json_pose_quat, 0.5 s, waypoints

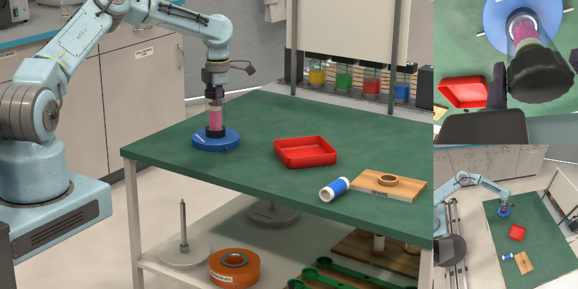R 709 4 137, 0 0 -100, 55 84 0, 68. Base. Camera -799 -1170 762, 73 57 -37, 61 -79 -2
{"arm": {"position": [0.709, 0.004, 0.137], "rotation": [0.000, 0.285, 0.959, 0.001], "gripper": 0.068}, "base": [0.000, 0.000, 0.000]}

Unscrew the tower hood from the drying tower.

{"arm": {"position": [0.710, 0.008, 0.136], "rotation": [0.000, 0.312, 0.950, 0.001], "gripper": 0.044}}
